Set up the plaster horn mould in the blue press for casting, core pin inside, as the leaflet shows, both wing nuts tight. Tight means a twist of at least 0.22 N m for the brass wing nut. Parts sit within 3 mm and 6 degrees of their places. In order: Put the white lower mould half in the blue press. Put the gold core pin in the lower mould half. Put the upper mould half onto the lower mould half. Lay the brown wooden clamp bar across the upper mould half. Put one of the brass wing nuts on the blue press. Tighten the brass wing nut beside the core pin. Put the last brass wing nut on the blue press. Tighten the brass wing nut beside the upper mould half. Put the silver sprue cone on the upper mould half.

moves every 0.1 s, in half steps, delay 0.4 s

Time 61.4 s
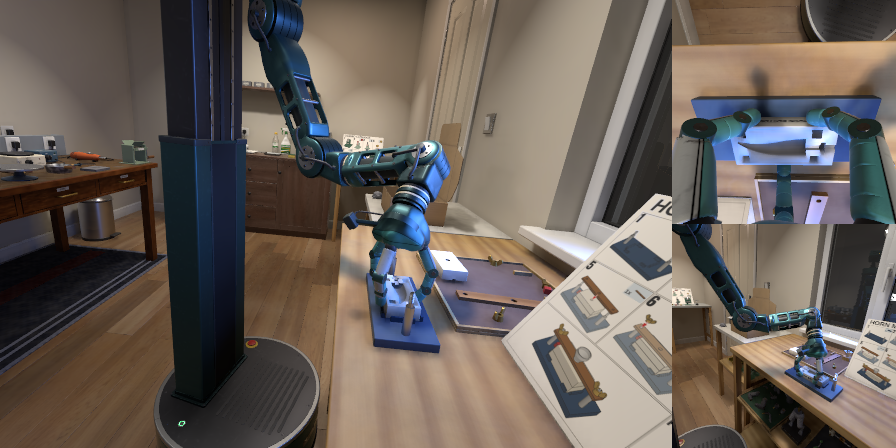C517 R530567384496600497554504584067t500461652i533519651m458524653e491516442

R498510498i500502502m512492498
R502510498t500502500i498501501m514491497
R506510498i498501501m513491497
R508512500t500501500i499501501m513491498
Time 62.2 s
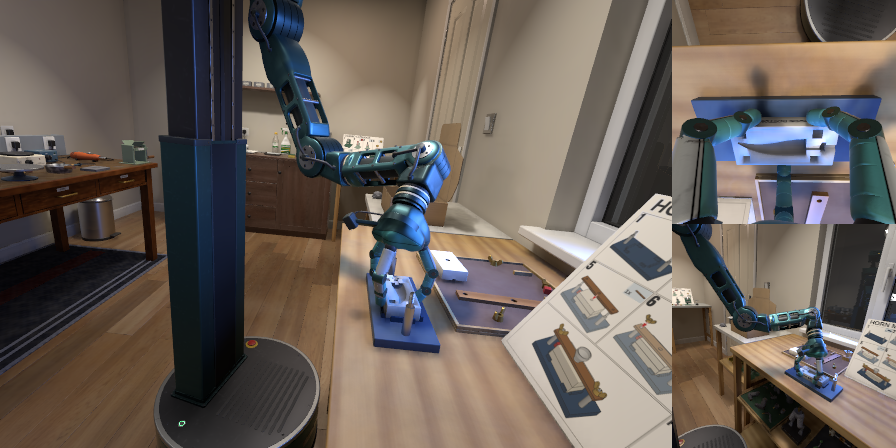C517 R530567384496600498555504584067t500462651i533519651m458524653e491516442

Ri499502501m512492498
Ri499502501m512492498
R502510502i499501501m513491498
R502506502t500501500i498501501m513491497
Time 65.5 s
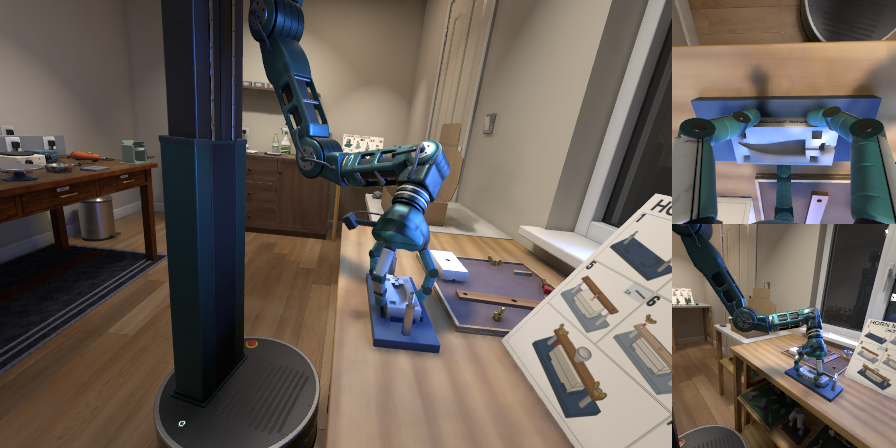C517 R530567384497600498555504583070t500460651i533519650m455526653e491516442

Rt500498500i501500500m502499500
Rm503498500
R500500500m503498500
R500498500t500503500i498499500
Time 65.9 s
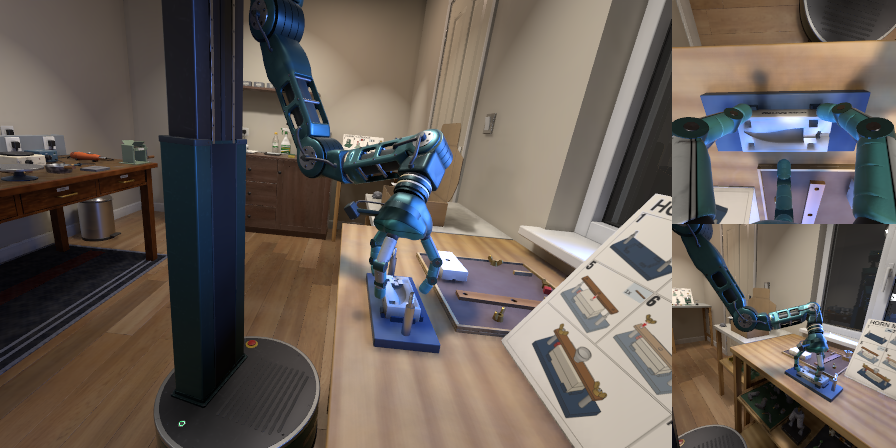C517 R530561384497600498555504583092t500449652i546527652m450529653e491516442

R500490506498498496500t500504500i496497500m504498500
R501482516494494492500m504498500
R501472534485488485500i497498500m504498500
R502466550479482477500t500504500i496497500m504498500
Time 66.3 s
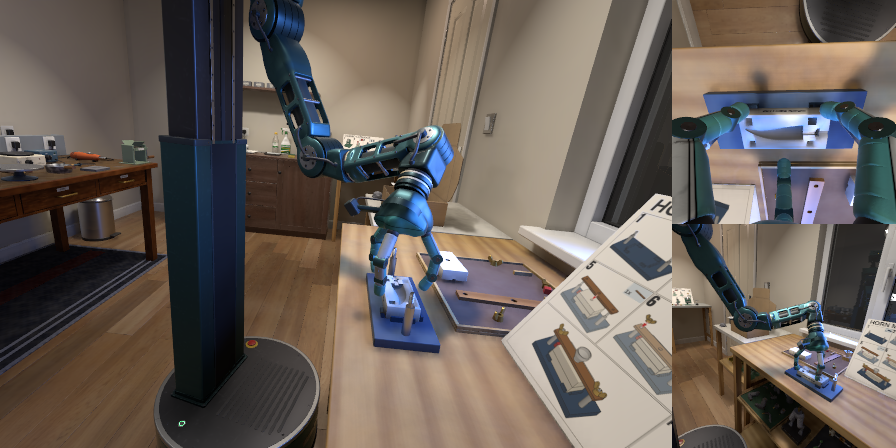C517 R530561384497600498555504583091t500447652i547527652m453527653e491515442

R503462570471476467500t500501500i499499500m502499500
R505462586465470461500
R509470596463464461500
R518476601463458465500t500499500
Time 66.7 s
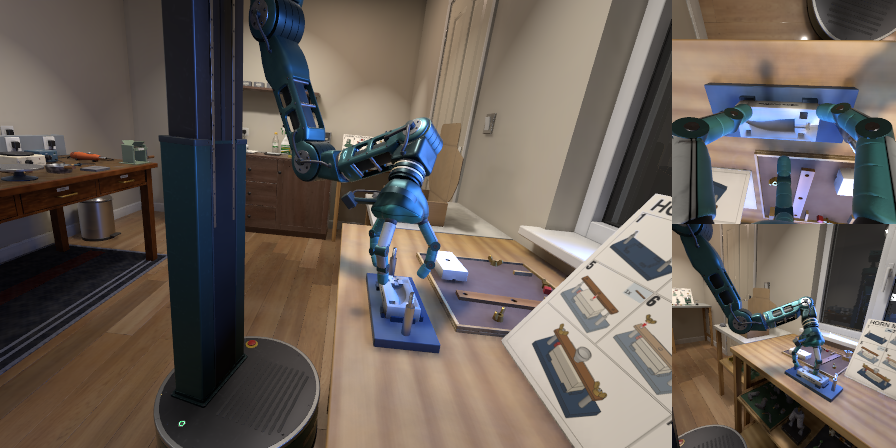C517 R531556389505599491551505586083t500451652i543525652m457525653e488518446

R528484603467452473500
R542488603473448481500
R558494596484446491500
R571500591490446500500
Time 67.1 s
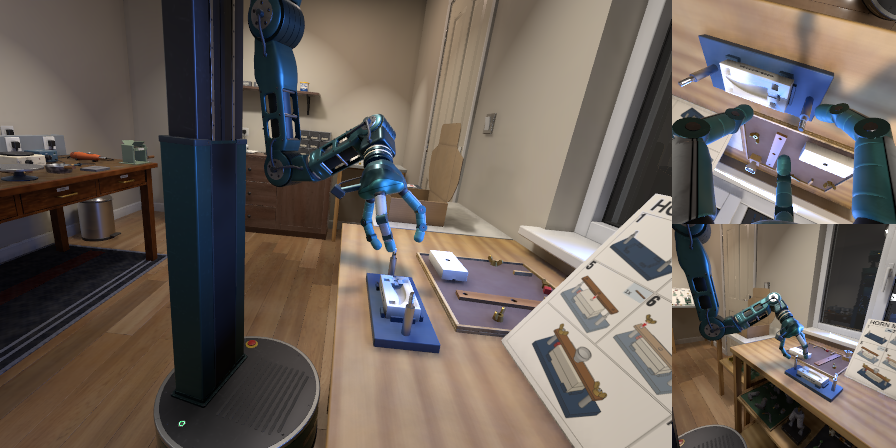C517 R533549406535589471533517593080t500452652i542524652m458524653e468527463

R585506583496446510500
R593512575503448516500
R598518566507450516500
R596524561507454514500
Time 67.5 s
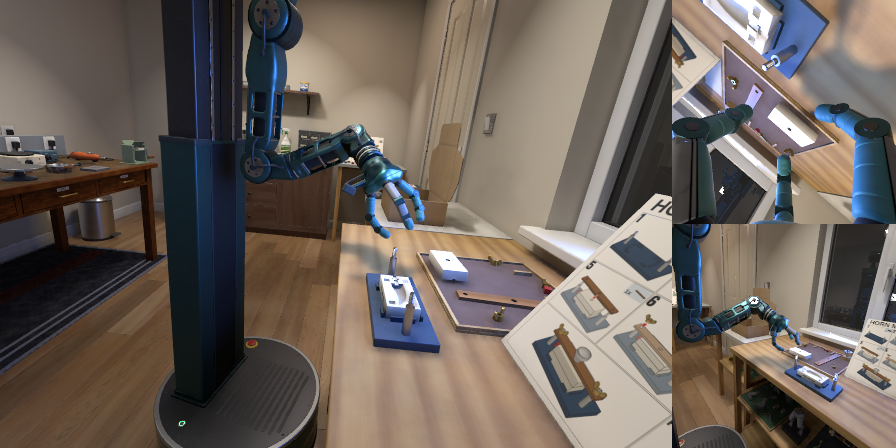C517 R543546426554580474501531595080t500451652i542524652m458524653e451527471

R584526549506462512500
R567526538504472508500
R547524526504480504500
R529520517502488502500
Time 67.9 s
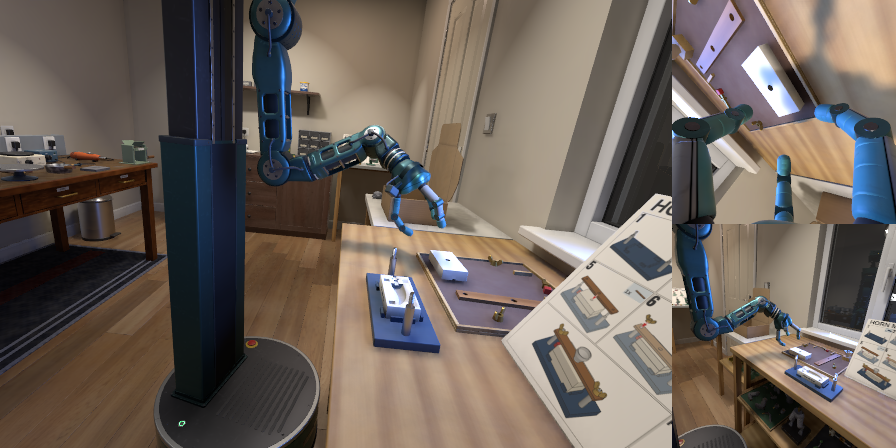C517 R562549442552585494464528589080t500451652i542524652m458524653e462527469

R514510507
hold
hold
hold
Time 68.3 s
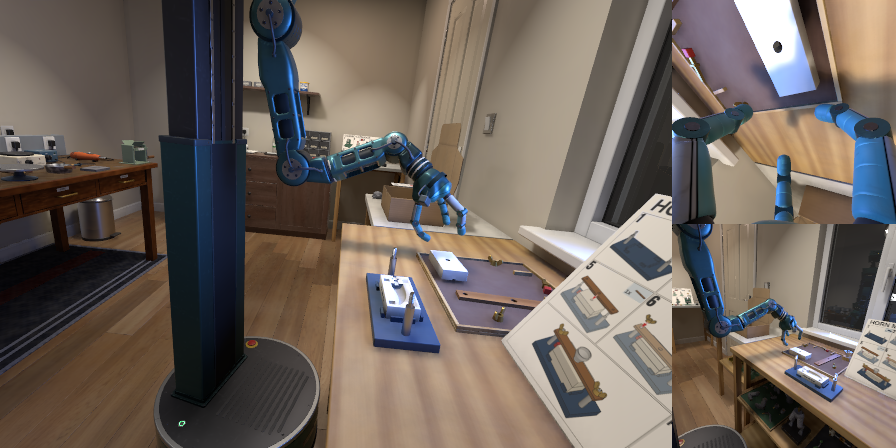C517 R574554450547588505447523581080t500451652i542524652m458524653e474526467

R498514500500498500500
R498530502
R496542502
R498544502
R498534502
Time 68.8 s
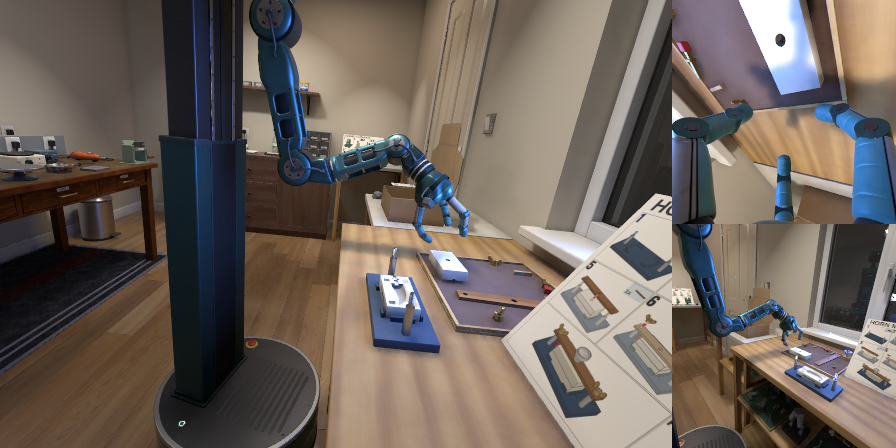C517 R575555450547588506446523581080t500451652i542524652m458524653e475526467

R500520502
R496508504
R492502508
R489500514
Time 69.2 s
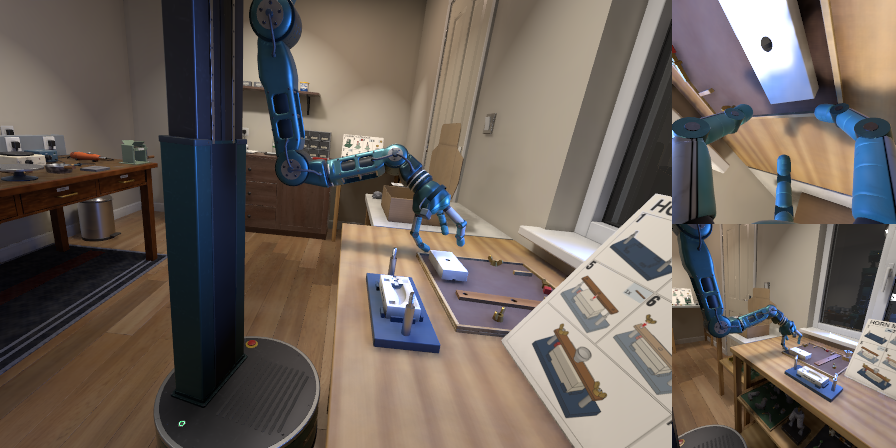C517 R575562451546588506445523580080t500451652i542524652m458524653e473526468

R487500518
R483500521
R483502525i502501500
R483502527i503502500
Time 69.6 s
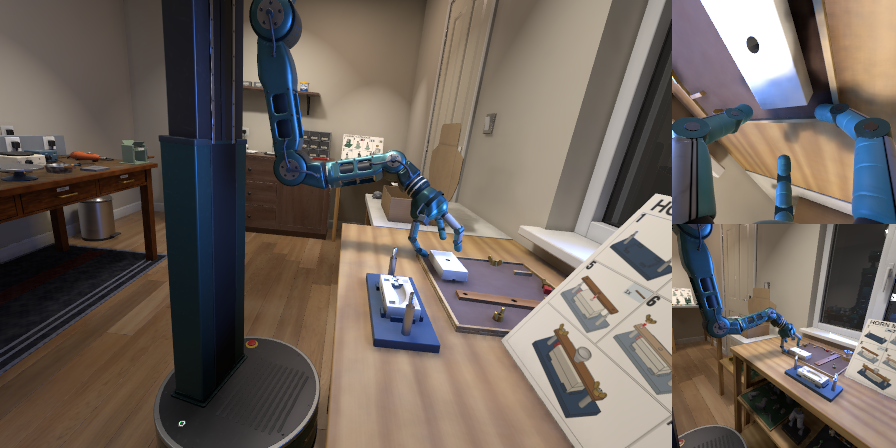C517 R574565452547588506445523580080t500451652i542524652m458524653e472526468

R483502525i504502500
R485500519i505503501
R489500514
R494498506i505503501
